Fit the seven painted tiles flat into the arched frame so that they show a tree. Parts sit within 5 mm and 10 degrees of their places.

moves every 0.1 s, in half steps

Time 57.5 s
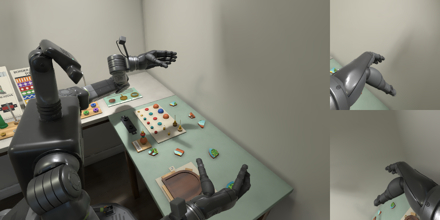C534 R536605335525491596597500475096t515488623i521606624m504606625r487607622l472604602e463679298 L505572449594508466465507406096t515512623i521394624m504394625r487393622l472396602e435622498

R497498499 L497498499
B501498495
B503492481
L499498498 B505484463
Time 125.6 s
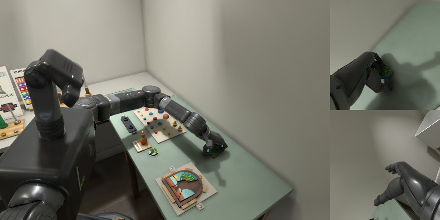C534 R528605279552491585585500448096t515488623i521606624m504606625r487607622l472604602e447679265 L554670406500600500404500472024t516481606i517427608m506457574r490460566l479461560e481624463

Lt500496499
L498496501t501496499i501504499m500500497r500500497l501500497
L498494501t501495499i501505499m500500497r500500497
L498486501m500500497l500500498
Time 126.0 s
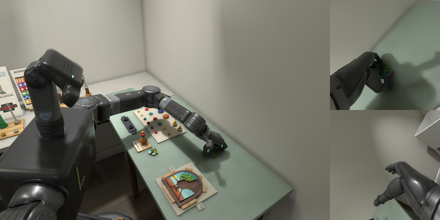C534 R528605279552491585585500448096t515488623i521606624m504606625r487607622l472604602e447680265 L554670406500600500404500472022t517479606i517428607m506456570r490460562l479460556e481624463

L498478501m500500497r500500497l500500498
L498468501
L498466501m500500497r500499497l500499498
L500474500
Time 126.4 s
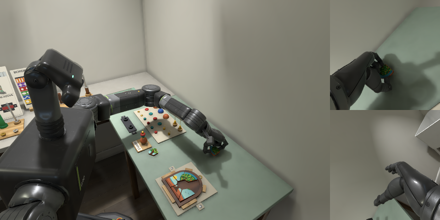C534 R528605279552491585585500448096t515488623i521606624m504606625r487607622l472604602e447679265 L554665406500600500404500472022t517479606i517428607m506456567r490460559l479460554e481622463

Lm500500497r500499498l500499498
hold
hold
L493482499501502497500m500499499r500499499l500499499
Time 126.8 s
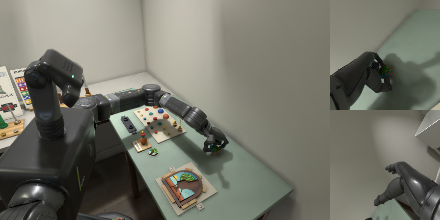C534 R528605279552491585585500448096t515488623i521606624m504606625r487607622l472604602e447680265 L554664406500600500404500472022t517479606i517428607m506456564r490459557l478459552e482621463

L488466497503508492500
L479454493511526477500
L470454488519544462500r499498499
L462460485529560450500e450492553
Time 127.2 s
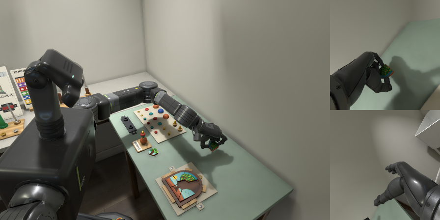C534 R528605279552491585585500448096t515488623i521606624m504606625r487607622l472604602e447679265 L551655405519598507402519493022t517479606i517428607m506455563r490457556l478458551e478620467

L460468482535566448500e446494553
L461476479543570450500
L462482476550572456500
L462484476557572461500
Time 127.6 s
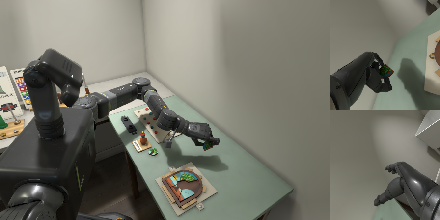C534 R528605279552491585585500448096t515488623i521606624m504606625r487607622l472604602e447679265 L545650401554582517422542547022t517479606i517428607m506455563r489457556l478458551e468619476

L463486474561570466500
L464488471566570475500e477464520
L467490469567568483500e491448509
L469490468568566494500e504430498
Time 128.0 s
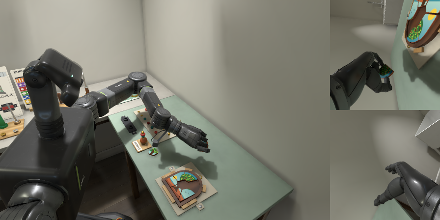C534 R528605279552491585585500448096t515488623i521606624m504606625r487607622l472604602e447679265 L539648395575563519461520590022t517479606i517428607m506455563r489457556l478458551e463613480

L471492467568564503500e515416486
L473492467567562510500
L474494466564560513500
L476494465562558514500
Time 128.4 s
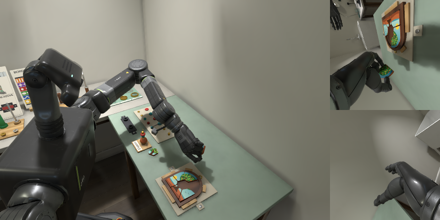C534 R528605279552491585585500448096t515488623i521606624m504606625r487607622l472604602e447679265 L534647389579560514501476597022t517479606i517428607m506455563r489457556l478458551e467596476

L478496464559558516500
L482498467554554520500
L483500466551554526500
L485502465546556535500
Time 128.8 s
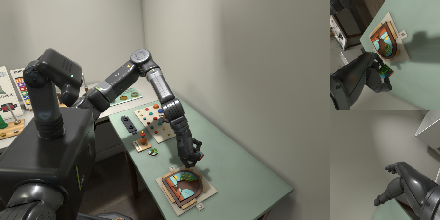C534 R528605279552491585585500448096t515488623i521606624m504606625r487607622l472604602e447679265 L531647382574567509539447575022t517479606i517428607m506455563r489457556l478458551e475580463

L484504463545560543500
L487506460540566550500
L488508457536570556500
L492512455530570561500
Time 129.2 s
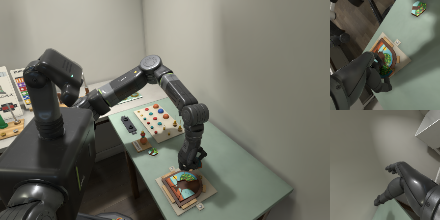C534 R528605279552491585585500448096t515488623i521606624m504606625r487607622l472604602e447679265 L528650374549587502582453534022t517479606i517428607m506455563r489457556l478458551e487581446

L492518457524568564500
L498526459517564563500e553558363
L499534461513556558500
L499540467506540544500
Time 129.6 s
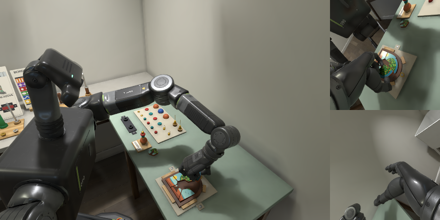C534 R528605279552491585585500448096t515488623i521606624m504606625r487607622l472604602e447679265 L526656365510599499599490492022t517479606i517428607m506455563r489457556l478458551e498592420

L499546476504524531500
L499540489501512515500
L498532496
L498516501
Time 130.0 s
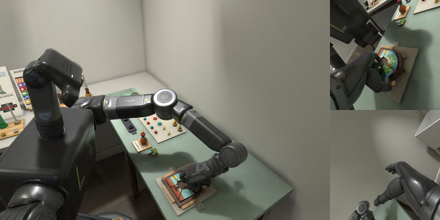C534 R528605279552491585585500448096t515488623i521606624m504606625r487607622l472604602e447679265 L526664362499600499599500484022t517479606i517428607m506455563r489457556l478458551e499602409

hold
hold
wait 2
L499504503
L499508503500498500500
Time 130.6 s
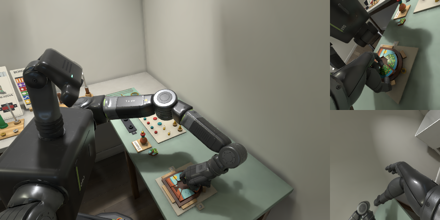C534 R528605279552491585585500448096t515488623i521606624m504606625r487607622l472604602e447679265 L526664362500600499599500484022t517479606i517428607m506455563r489457556l478458551e500602409

L497508504
L493506504
L493504504
L495504503
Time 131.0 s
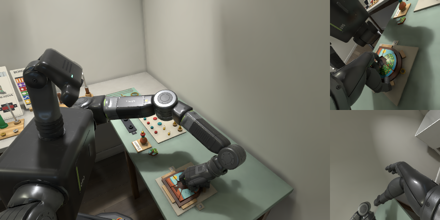C534 R528605279552491585585500448096t515488623i521606624m504606625r487607622l472604602e447679265 L526666362500600500599500485022t517479606i517428607m506455563r489457556l478458551e500603410

L498502501
L501500502
hold
hold
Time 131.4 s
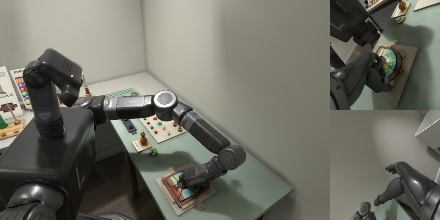C534 R528605279552491585585500448096t515488623i521606624m504606625r487607622l472604602e447679265 L526666362500600500599500485022t517479606i517428607m506455563r489457556l478458551e500604410

hold
L498498501t500498500i500503500
L498496501t500499500i500501500
L498494501t500501500i500499500
L498490501t500502500i500499500
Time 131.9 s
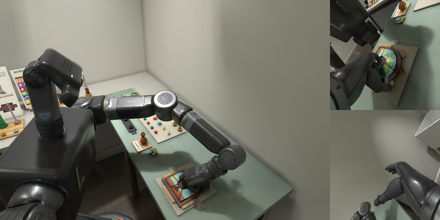C534 R528605279552491585585500448096t515488623i521606624m504606625r487607622l472604602e447679265 L526666362500600500599500485023t517479607i517427608m506455563r489457556l478458551e500604410

L498484501t499503500i500498500e498486496
L499476503t500503500i500497499m500500501
L498460505t499505502i499495501m500501505r500501502l500500503
L495442509497500495500m500502507r500502506l501502505
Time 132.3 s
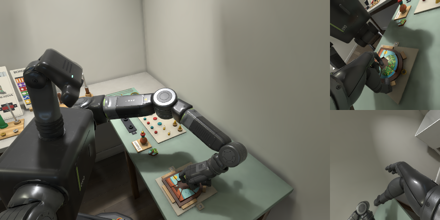C534 R528605279552491585585500448096t515488623i521606624m504606625r487607622l472604602e447679265 L526662362500600500599500485029t516483607i516423608m506456565r490457556l478458552e499600410

L493426521487498477500m500501507r500501504l501503505
L488418535478498460500m500500506r500501506l501502504e475418612
L481424547468496444500r500501505l500500503e454416652
L475440550465494437500r500502503l500500502e441436658
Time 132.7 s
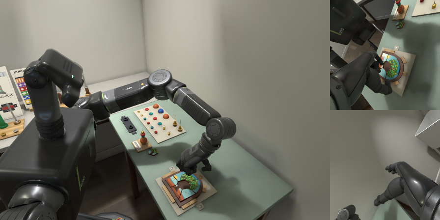C534 R528605279552491585585500448096t515488623i521606624m504606625r487607622l472604602e447679265 L525648367523596488596475488032t516486608i516421609m506457573r490459564l478461557e495587429

L467454556463490433500r500500502l500500502e422460665
L460462564462488432500m500500501l501500501e404474660
L443472575470486443500l501500501e395492649
L427480587478482460500e389508632
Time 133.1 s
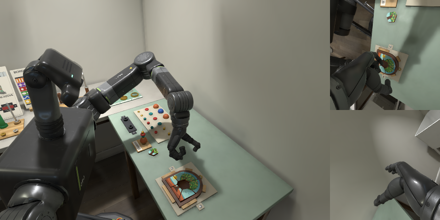C534 R528605279552491585585500448096t515488623i521606624m504606625r487607622l472604602e447679265 L520639379564571471576435506032t516486608i516421609m506457574r490460566l479461559e477581461

L416492592492480488500
L412506589503478516500
L417520576514480542500
L426528563519482562500
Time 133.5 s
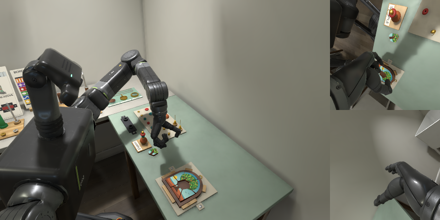C534 R528604279552491585585500448096t515488623i521606624m504606625r487607622l472604602e447679265 L504640397565573480576437517032t516486608i516421609m506457574r490459566l479461559e461584477

L437534549520486573500e517504489
L442542541521488579500e532506480
L449552536519492575500
L455560531515494566500
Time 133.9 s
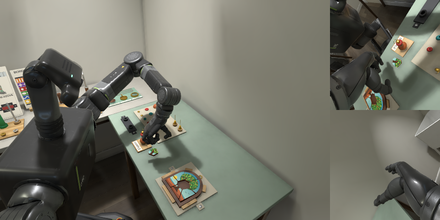C534 R528605279552491585585500448096t515488623i521606624m504606625r487607622l472604602e447679265 L491649406523597495596478519032t516486608i516421609m506457574r490459566l479461559e466586474

L464566522509494547500
L472568516507496528500
L482556509503498512500e512522497
L489538505
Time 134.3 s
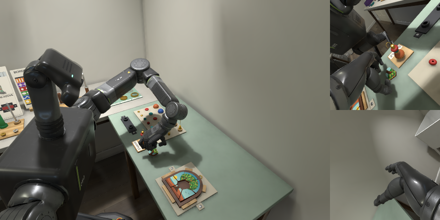C534 R528605279552491585585500448096t515488623i521606624m504606625r487607622l472604602e447679265 L484662410500600500598500521032t516486608i516421609m506457574r490459566l479461559e470594473

L494518501500500500500
hold
L500500500
hold
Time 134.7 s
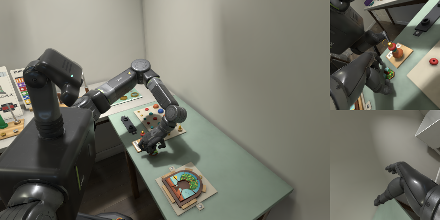C534 R528605279552491585585500448096t515488623i521606624m504606625r487607622l472604602e447679265 L484664410500600500598500521032t516486608i516421609m506457574r490459566l479461559e471594473

hold
hold
L497512499
L497526499
L498530501
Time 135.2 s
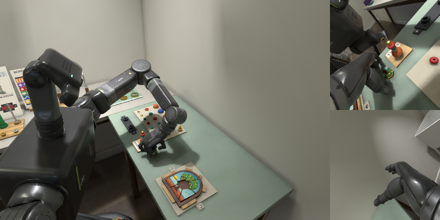C534 R528605279552491585585500448096t515488623i521606624m504606625r487607622l472604602e447679265 L484667410500600500598500521032t516486608i516421609m506457574r490459566l479461559e471596473

L498520501
L498510501
hold
hold
hold
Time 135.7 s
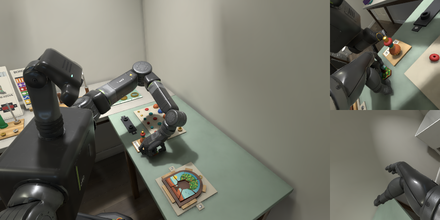C534 R528605279552491585585500448096t515488623i521606624m504606625r487607622l472604602e447679265 L484670410500600500598500521032t516486608i516421609m506457574r490459566l479461559e472597473

Lt501495498i501505499
hold
hold
Lt500495499i500505499
Li500505500
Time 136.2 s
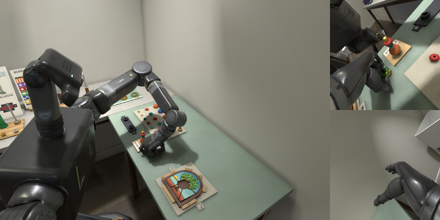C534 R528605279552491585585500448096t515488623i521606624m504606625r487607622l472604602e447679265 L484670410500600500598500521024t516480606i516427608m506457574r490459566l479461559e472597473

Lt500500499i500501499
Lt500498499i500503498m500500498r500500498l500500499
Lt500496499i501504498m500500497r500500497l501500497
Lm500500497
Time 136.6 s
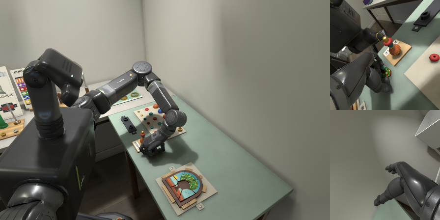C534 R528605279552491585585500448096t515488623i521606624m504606625r487607622l472604602e447679265 L484670410500600500598500521023t516480606i517427607m506457572r490460564l479461557e472597473

L499496498i501505499m500500497r500500497l501500497
L499490498m500500497r500500497
L498482501m500500497l500500498
L498474501m500500497r500500497l500500498
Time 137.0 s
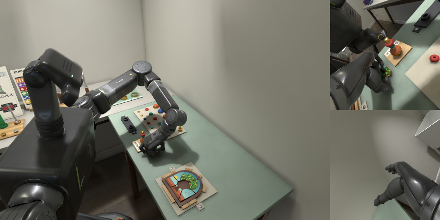C534 R528605279552491585585500448096t515488623i521606624m504606625r487607622l472604602e447679265 L484668410500600500598500521023t516480606i517427607m506457568r490460561l479461555e471597473

L498466501
L498470501m500500497r500499497l500499498e496484500
L498482501
Lm500500497r500499498l500499498
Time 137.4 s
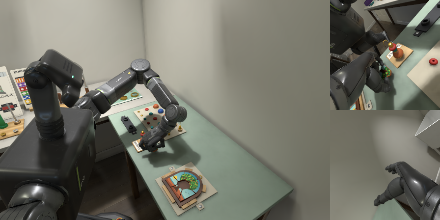C534 R528605279552491585585500448096t515488623i521606624m504606625r487607622l472604602e448680265 L484663410500600500598500521023t516480607i517427608m506457565r490459558l478460552e470594473

hold
hold
L499482498m500499499r500499499l500499499
L503462496499502498500
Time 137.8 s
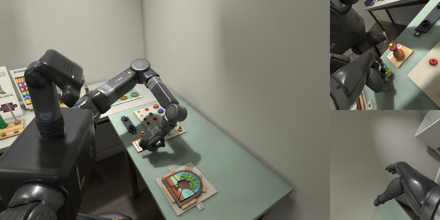C534 R528605279552491585585500448096t515488623i521606624m504606625r487607622l472604602e448680265 L484662409500600500598500521024t516480607i517427608m506456563r490458556l478459551e470594473

L510432488497502484500
L518414478495504467500e476452505
L524414468490506447500e468448507
L530428461487510433500e463454511
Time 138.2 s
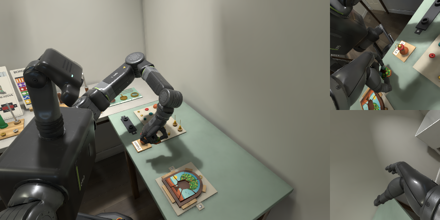C534 R528605279552491585585500448096t515488623i521606624m504606625r487607622l472604602e447679265 L489646405525597495595476518024t516480607i517427608m506456563r490458556l478458551e466586474

L534448457482512426500e463472516
L540458449478514424500
L548468439477516431500
L554476427481520443500
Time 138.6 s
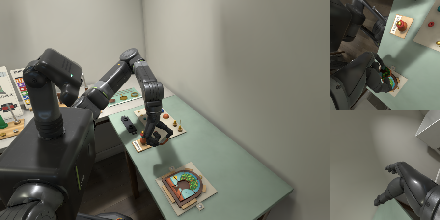C534 R528605279552491585585500448096t515488623i521606624m504606625r487607622l472604602e447679265 L500638393566572479575436516024t516480607i517427608m506456563r490458556l478458551e461582476

L564490411490524469500e556484450
L566506403502526499500e589480412
L560518409518524531500e609486380
L546528422529520555500e609500363
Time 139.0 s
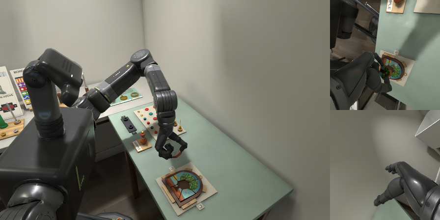C534 R528605279552491585585500448096t515488623i521606624m504606625r487607622l472604602e447679265 L511640376558576472580440501024t516480607i517427608m506456563r490458556l478458551e476579461

L531538436537516571500e602516348
L523546447540512574500
L517554456537510567500
L512564465533508555500
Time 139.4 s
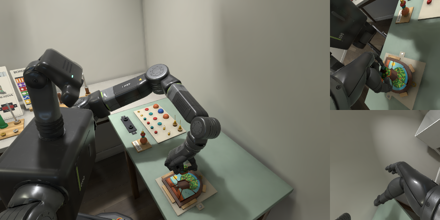C534 R528605279552491585585500448096t515488623i521606624m504606625r487607622l472604602e447679265 L514651366514599491597485483024t516480607i517427608m506456563r490458556l478458551e494585431

L507568477523506538500e534564401
L503564488514502520500e519550438
L500550496e508532471
L498534501501500502500
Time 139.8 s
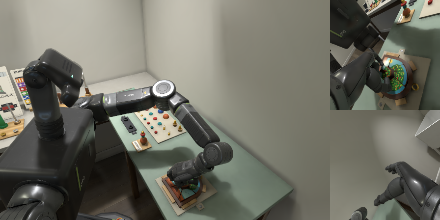C534 R528605279552491585585500448096t515488623i521606624m504606625r487607622l472604602e447679265 L514662363500600500598500481024t516480607i517427608m506456563r490458556l478458551e499596417

L499514503
L499504503
hold
L498498501
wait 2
L499502503t501496499m500499500r499499500
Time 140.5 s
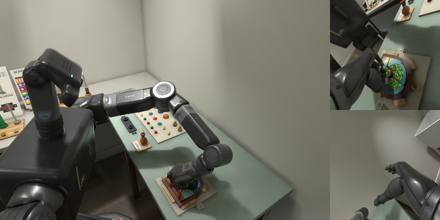C534 R528605279552491585585500448096t515488623i521606624m504606625r487607622l472604602e447679265 L514664363500600500598500481024t516480607i517427608m506456563r490458556l478458551e499597417

L499506503
L498508501
L498504501
L496502502
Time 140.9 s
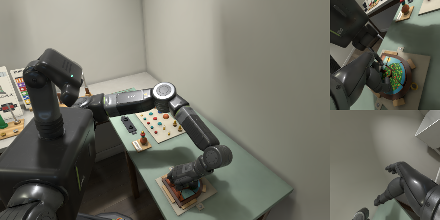C534 R528605279552491585585500448096t515488623i521606624m504606625r487607622l472604602e447679265 L515665363500600500598500481024t517480607i517427608m506455563r489457556l478458551e499598417

hold
hold
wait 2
L499500503
hold
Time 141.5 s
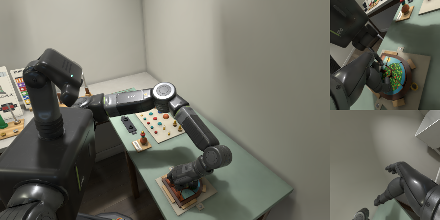C534 R528605279552491585585500448096t515488623i521606624m504606625r487607622l472604602e447679265 L514665363500600500598500481024t517480607i517427607m506455563r489457556l478458551e499598417

hold
hold
Lt500498499i500502500
L499498503t500500501i500501500
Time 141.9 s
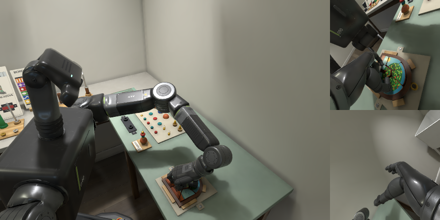C534 R528605279552491585585500448096t515488623i521606624m504606625r487607622l472604602e447679265 L515665363500600500598500481024t517480607i517427607m506455563r489457556l478458551e499599417

L499496503t500501500i500499500
L498492501t499502500i500498500
L496486502t498503500i500497500
L498476501t500502500m500501504r500501502l500501503
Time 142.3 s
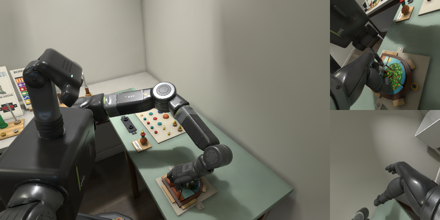C534 R528605279552491585585500448096t515488623i521606624m504606625r487607622l472604602e447679265 L515664363500600500598500481027t516482607i517425607m506455563r489457556l478458551e499598417

L499466494t500501500i499498500m500502507r500502506
L500460487m500502508r500501505l501502506e498478483
L500462478m500500506l501500504
L503470474m500500504r500500502
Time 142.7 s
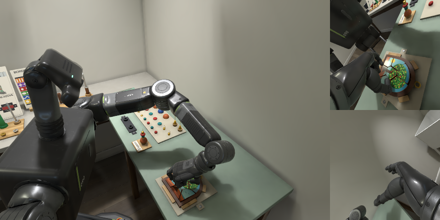C534 R528605279552491585585500448096t515488623i521606624m504606625r487607622l472604602e447680265 L515658361500600500598500481028t516483607i516423607m506457571r490459562l478460556e498594415

L502480477r500500502l500500502
L501488484m500500502
Lr500500502
Ll501500501
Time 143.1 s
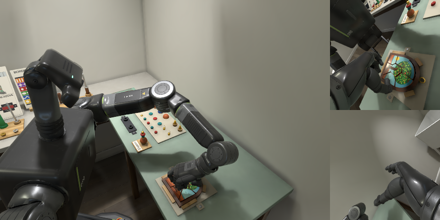C534 R528605279552491585585500448096t515488623i521606624m504606625r487607622l472604602e448679265 L515655357500600500598500481028t516483607i516423607m506457574r490459564l478460558e498594411

Lr500500502
hold
Lr500501501l500501501
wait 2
L495484509498502492500t499505505i499495505
L493468521498502483500t499509512i499489514
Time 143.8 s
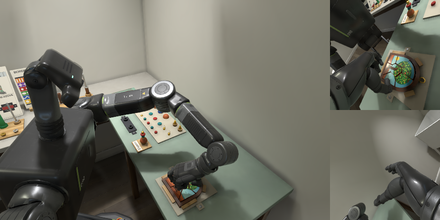C534 R528605279552491585585500448096t515488623i521606624m504606625r487607622l472604602e447680265 L515655357501600500598499480030t516484608i516422609m506457574r490460566l478461560e498593412

L488444544495504467500t499512515i499487516e477430571
L481428562492506451500t500509511e460410600
L478416578490508438500t501506506e440402623
L476414583491510431500t502502502e426414623
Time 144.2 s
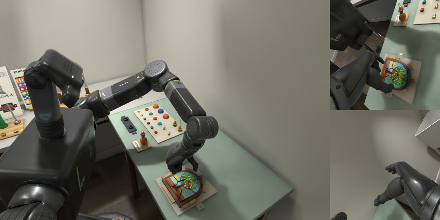C534 R528605279552491585585500448096t515488623i521606624m504606625r487607622l472604602e447679265 L514642368531595495592469478050t515497624i515408625m506457574r490460566l478461560e491578430

L477420580492510433500t502501501e417426614
L479428575494508436500t499501500e416444601
L482440564496506446500e425462583
L485454552497504457500t498500500e438480566
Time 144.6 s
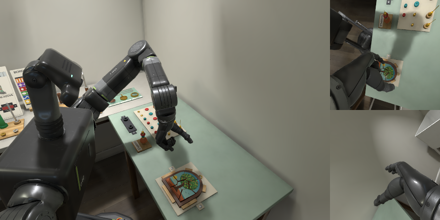C534 R528605279552491585585500448096t515488623i521606624m504606625r487607622l472604602e447679265 L512627382567573488569432475051t516498625i515409625m506457574r490460566l478461560e475566451

L491468536498502472500e458490542
L494480521499500485500
L498490510499500494500
hold
